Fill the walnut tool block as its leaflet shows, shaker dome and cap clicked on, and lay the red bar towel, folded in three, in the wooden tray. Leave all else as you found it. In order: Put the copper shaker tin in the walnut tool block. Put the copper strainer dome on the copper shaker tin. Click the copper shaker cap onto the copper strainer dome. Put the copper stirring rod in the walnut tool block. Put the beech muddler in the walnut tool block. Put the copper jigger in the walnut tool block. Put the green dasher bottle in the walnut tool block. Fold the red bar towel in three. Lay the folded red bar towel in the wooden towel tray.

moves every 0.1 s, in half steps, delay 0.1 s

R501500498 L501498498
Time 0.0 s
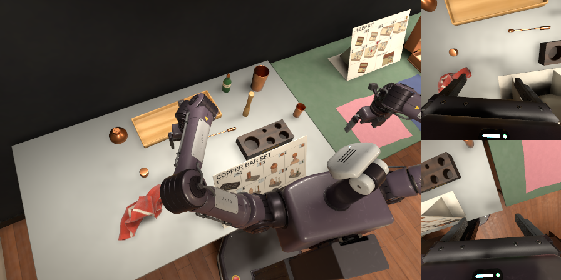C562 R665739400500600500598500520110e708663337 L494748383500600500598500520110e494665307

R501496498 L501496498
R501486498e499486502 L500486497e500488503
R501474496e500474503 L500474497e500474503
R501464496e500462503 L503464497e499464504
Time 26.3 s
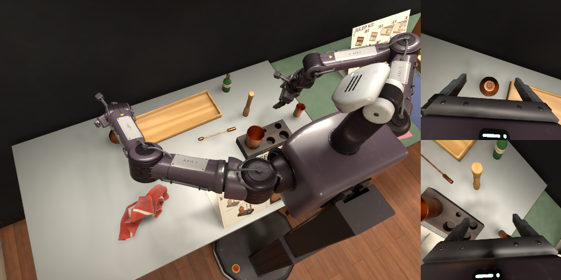C562 R595763454484594530535477591098e674667433 L407770426462580546577500564110e468682333

hold
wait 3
L506496498
hold
hold
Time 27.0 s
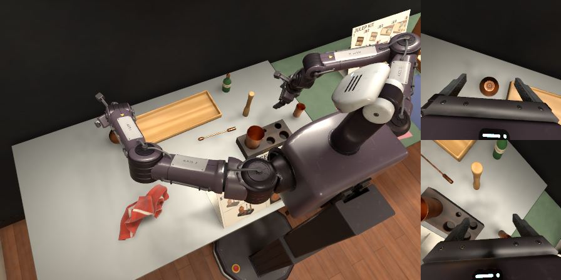C562 R595764454484594530536477591098e674667433 L407770426461580546576500564110e468682333

L503496498
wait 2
L503506498
L503520498500500500465
L504544499
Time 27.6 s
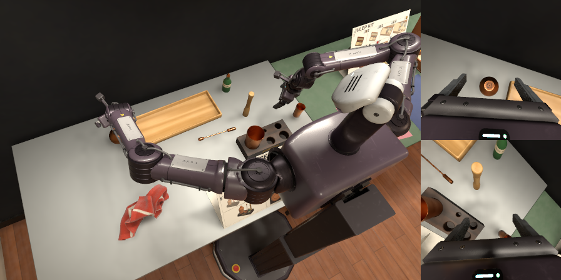C562 R595764454484594530536477591098e674667433 L407770426461580546576500564110e468682333

L504568499501500502460
L503578498501500502460
L503576498500500500460
L503560498500500500460
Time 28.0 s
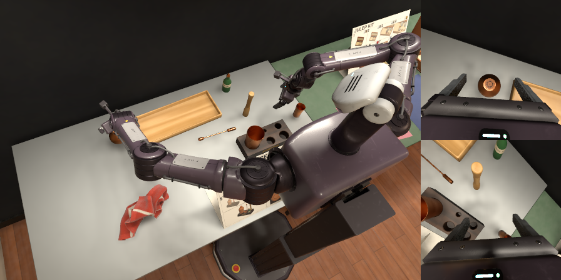C562 R595764454484594530536477591098e674667433 L407784426461580546576500564103e470690337

L503538498501500502473
L503518498
hold
hold
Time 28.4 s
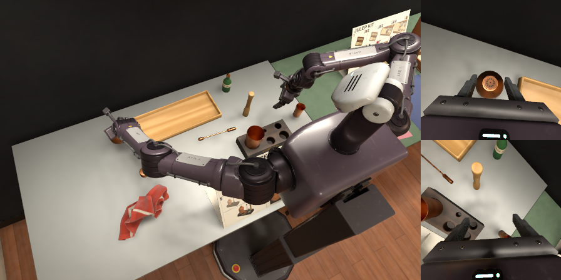C562 R595764454484594530535477591098e674667433 L407794426461579547577500564062e473697342

hold
hold
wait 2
L503506498
L505514497
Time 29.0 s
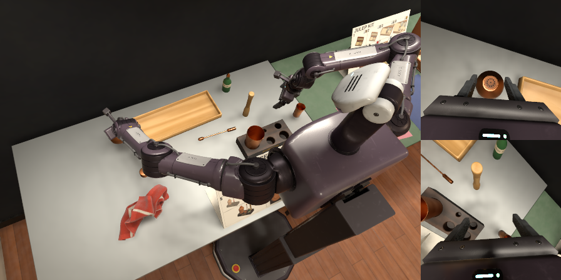C562 R595764454484594530536477591098e674667433 L407794426461579547576500564062e473697342

L506518498
L503516498
hold
L503500498
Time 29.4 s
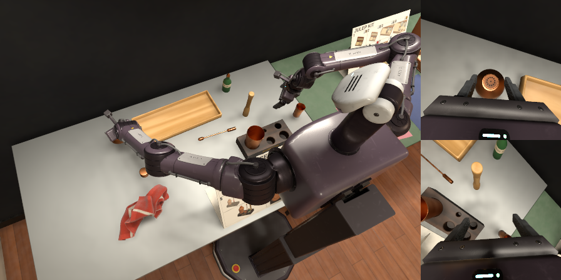C562 R595764454484594530536477591098e674667433 L407798426461579547577500564062e475700344

hold
L505496497500500500464
hold
hold
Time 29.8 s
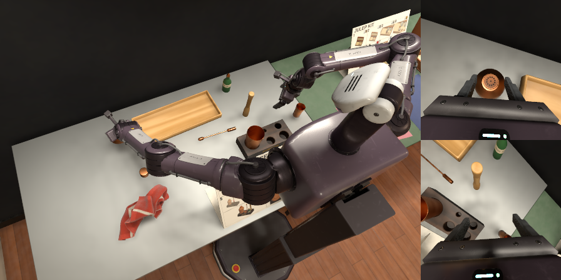C562 R595764454484594530535477591098e674667433 L408799426461579547577500564062e475701344

hold
hold
hold
hold
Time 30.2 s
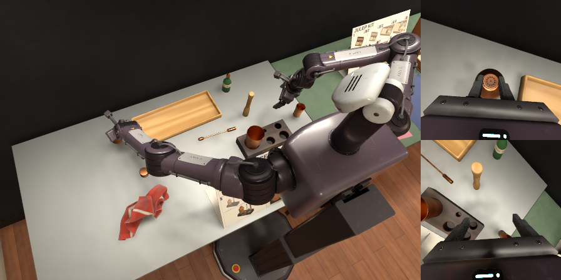C562 R595764454484594530536477591098e674667433 L408799426461579546576500564032e475700344

hold
hold
L503496498500500500490
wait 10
L503478498e495484503
L508460497
L523448498500504500500
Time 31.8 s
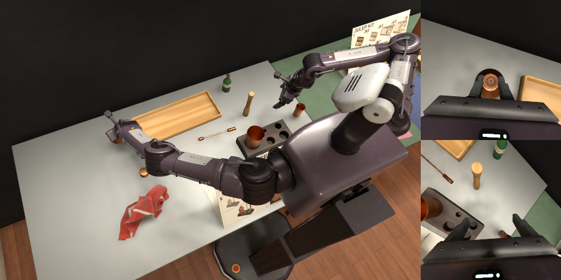C562 R595764454484594530535477591098e674667433 L408797426461580546577500564032e474699344

L547446496500508500500
L572444498500516500500
L592446499500524500500
L603450500500528500500e486466453
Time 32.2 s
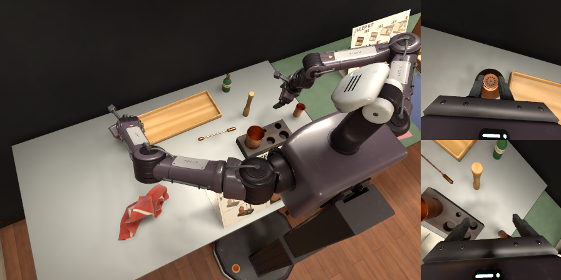C562 R595764454484594530535477591098e674667433 L417786425464580549580500559032e469689333

L608456500500528500500e491470460
L610460500500528500500e495476465
L610460500500530500500e497482475
L610462500500532500500
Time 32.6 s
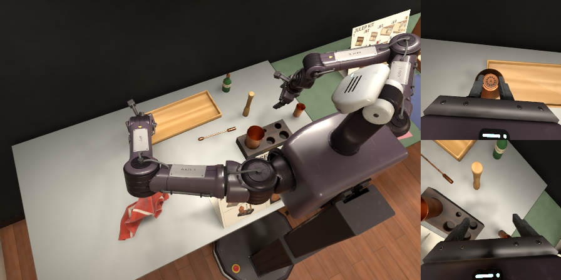C562 R595764454484594530536477591098e674667433 L439777425475579555591500541032e466682322

L609464499500532500500
L611466497499530498500
L612468499499530498500
L614470498500532500500
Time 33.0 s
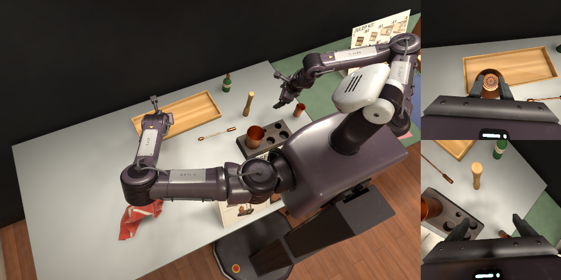C562 R595764454484594530536477591098e674667433 L463769425488580559598500519032e466679316

L613472493500532500500e499488506
L612474492500532500500
L613476491502532499500
L614480488502534499500
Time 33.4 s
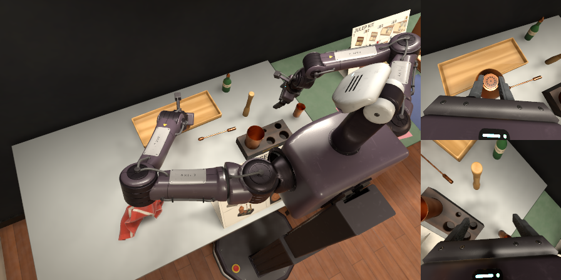C562 R595764454484594530536477591098e674667433 L488763425503580560600501495032e466677316

L616482487500534500500
L616486487499532498500
L614486485499532498500e501494543
L613486483500534500500e502492548
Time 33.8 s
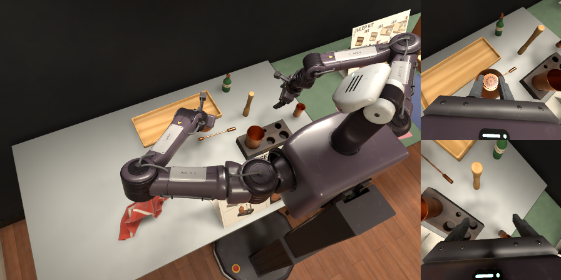C562 R595764454484594530536477591098e674667433 L513759422518580558595500470032e466678320

L613486483500534500500e508494556
L615488482500534500500
L615490482500534500500
L614494481500532500500
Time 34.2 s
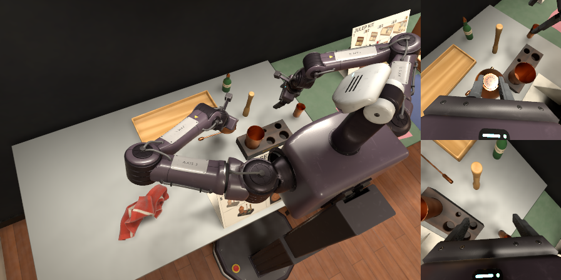C562 R595764454484594530536477591098e674667433 L538757419532580551585500447032e467676331

L609494481502532499500e522502573
L599500484502530499500e524500571
L583506485500524500500
L554516489500514500500
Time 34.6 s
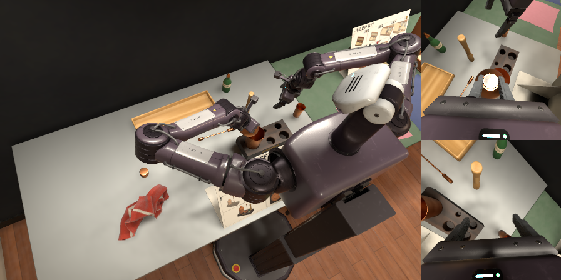C562 R595764454484594530536477591098e674667433 L562756415544580542569500428032e472677347

L525522494
L508514494
hold
hold
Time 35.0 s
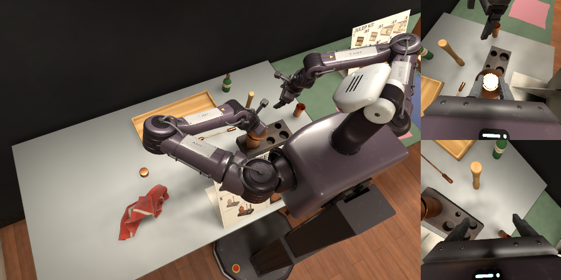C562 R595764454484594530536477591098e674667433 L570760414546580539564500424032e475680353

L499498498
hold
hold
L499500498
L497500500
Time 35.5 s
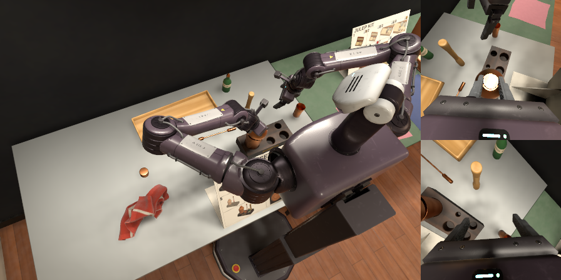C562 R595764454484594530536477591098e674667433 L570760414546580539565500424032e475680353

hold
hold
hold
L498508497499500498500
L497516495
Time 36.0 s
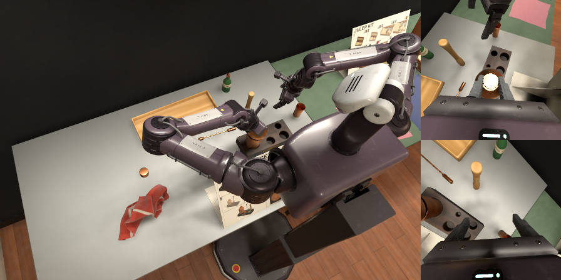C562 R595764454484594530536477591098e674667433 L569760414546580539565500424032e475680353

L498518497
L499520496
L500520497
L500518497
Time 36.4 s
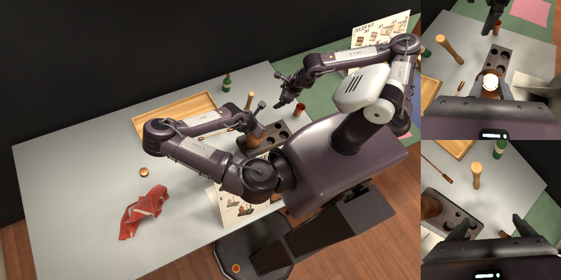C562 R595764454484594530536477591098e674667433 L569764414547580539565499424032e475682353

L500516497
L499520496
L500526497
L500530497
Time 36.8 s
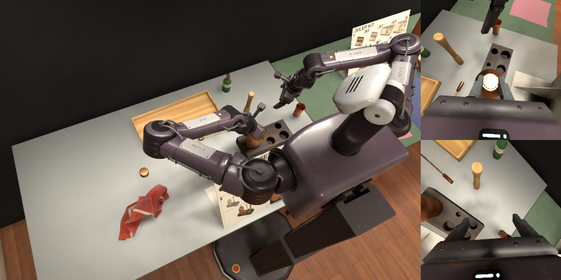C562 R595763454484594530536477591098e674667433 L569766414547578540565500424032e475684352

hold
hold
R517500507 L499522496
R539500517502502499500 L499514496e504496509
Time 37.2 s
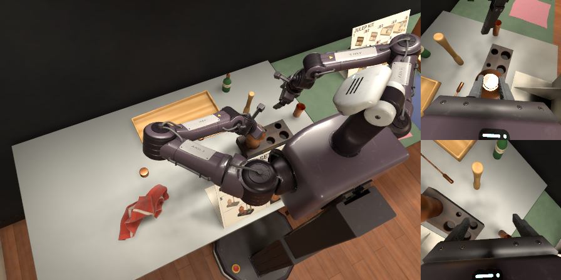C562 R595763454484594530536477591098e674667433 L569766414548578540565500424032e475685352

R566498527502504496500 L499508496
R581498531503506493500 L499502496497500502520
R570498526504504495500 L499500496
R546496516502502496500 L499498496
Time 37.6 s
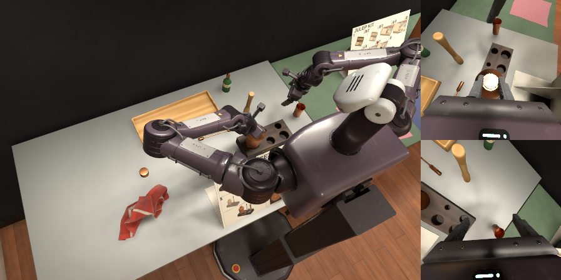C562 R608764459488594532537475589098e684668428 L569766414547579539565500424032e475683352

R522498507502502496500 L497484495
R504498499 L488470494498502501500
L456470487497508507500
L424480476496516512500
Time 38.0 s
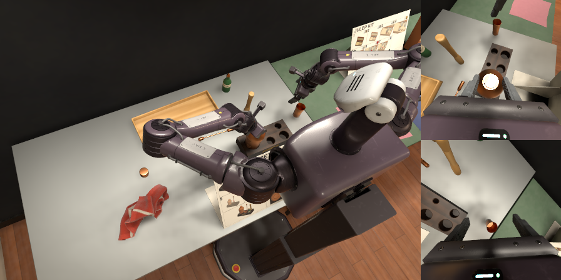C562 R614764462490594533538473589098e688669425 L568763414547580539564500423052e474681352

L405490469496520515500e476462446
Re493496505 L396498468494520516505
L393500470496520518500
L394504472496518518500
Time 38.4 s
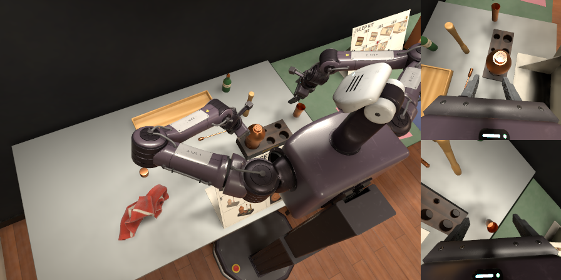C562 R614764462490594533538473588098e688668425 L549761408542586530553503415052e469673339

L394508472494518516500
L394508472494518516506
L395510474494518516500
L394512475494518516500e498490477
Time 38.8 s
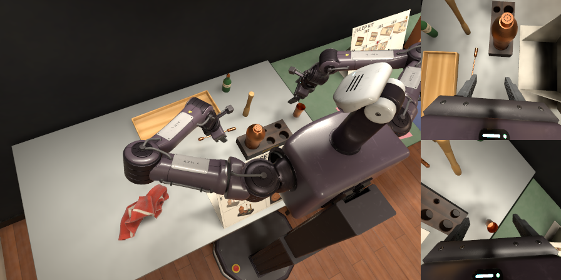C562 R614764462490594533538473588098e688668425 L525762403535591521540506409063e467671327

L395518476496516515500e500490483
L396524478496516515505
L399528476495516513500
L398532474495516513500
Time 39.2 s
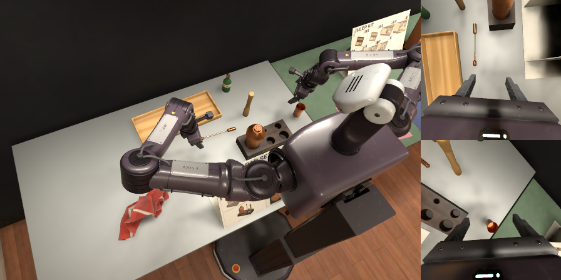C562 R614764462490594533538473588098e688669425 L502766398527595514527507404068e466670321

L400536473496516515500
L403538471496516515500
L405540467496516515500e500520503
L409544464496516515500e498526501
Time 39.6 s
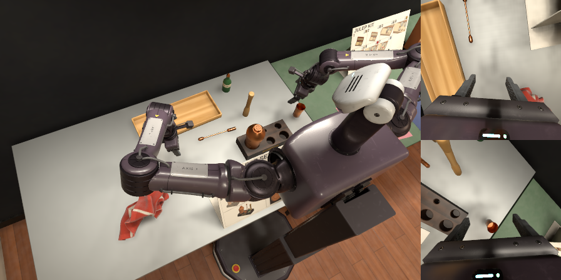C562 R614764462490594533538473588098e688669425 L479774392518598508514505401068e466671320

L410546463496516515500
L411546460496516515500
Re495498503 L416550461496516515500e501522509
L423556461498514514500
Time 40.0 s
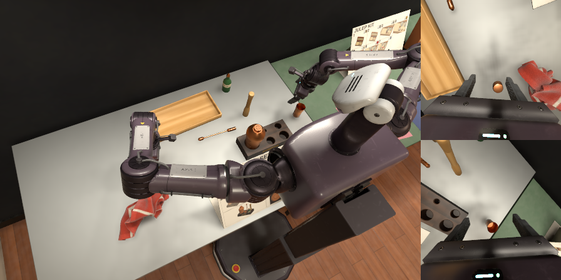C562 R614764462490594533538473588098e688669425 L459784384508600503501503400068e466675320

L440562467498512511500
L457562477499508508500
L479554488499504506500
L495538496
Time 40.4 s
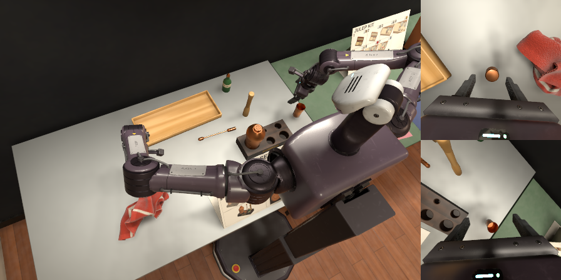C562 R614763462490594533538473588098e688668425 L444798377501600500492500400068e466681323

L502518499
L503504498500500500500
hold
hold
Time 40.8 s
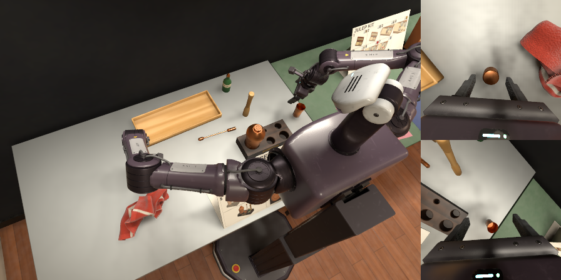C562 R614764462490594533538473588098e688668425 L443804377500600500491500400068e467684325

hold
hold
R503500500 L503496500
hold
hold
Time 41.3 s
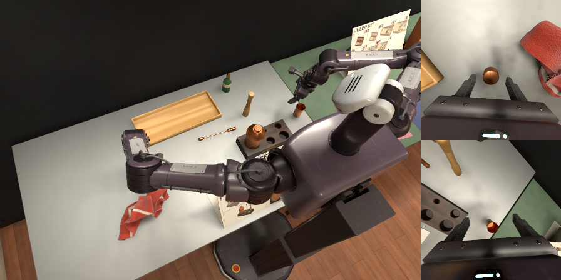C562 R614764462490594533538473588098e688668425 L444804377500600500491500400068e467684326

hold
R502498499 L503508498
L503520498
L502524499
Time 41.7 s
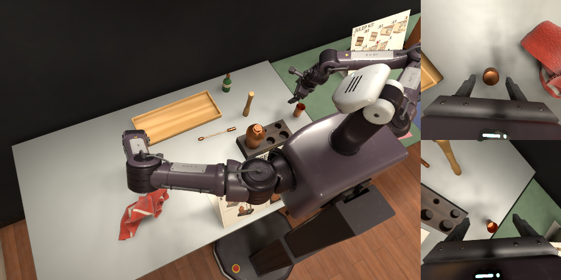C562 R614764462490594533538473588098e688668425 L444805377500600500491500400068e467684326

L503522500
L503512500
hold
hold
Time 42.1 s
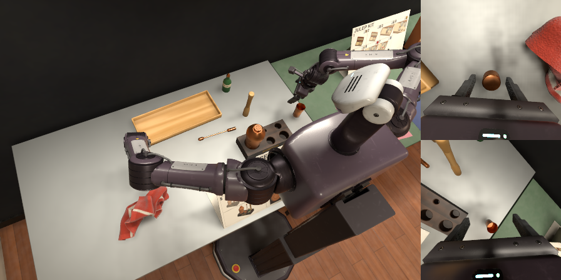C562 R614764462490594533538473588098e688668425 L444809377500600500491500400068e467687328

L500498497500500500464
hold
hold
hold
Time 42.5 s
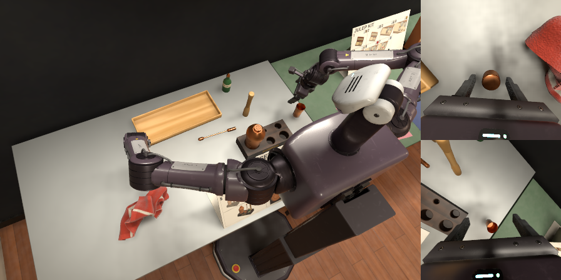C562 R614764462490594533538473588098e688668425 L444809377500600500491500400068e467687328

hold
hold
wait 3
L503498498500500500490
hold
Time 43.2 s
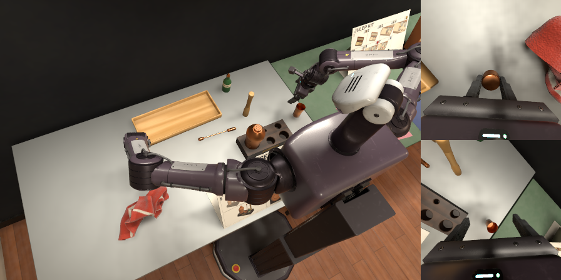C562 R614764462490594533538473588098e688668425 L444809377500600500491500400039e467687328

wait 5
L502482499
L504464499
L515450504
L532444507
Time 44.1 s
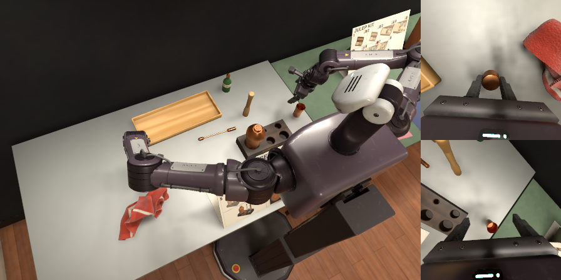C562 R614764462490594533538473588098e688668425 L444806377500600500491500400039e467685326

L556442514
L577442522
L586446525500500500500
L589450525
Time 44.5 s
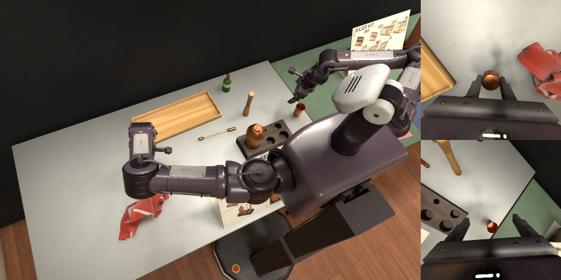C562 R614763462490594533538473588098e688668425 L455793380500600500491500400039e466680321

L592454526
L593456527
L593458527
L593460527
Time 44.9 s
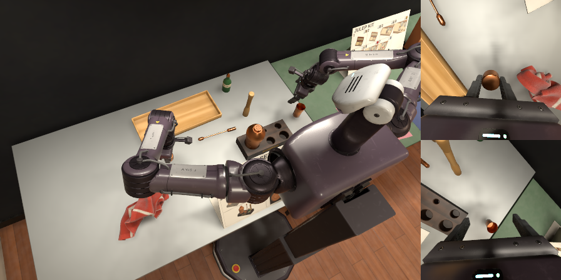C562 R614764462490594533538473588098e688668425 L475783387500600500492500400039e466678322

L594462529e505486553
Re495498503 L593462527e510482562
L595462526e513486564
L593464525e517488566
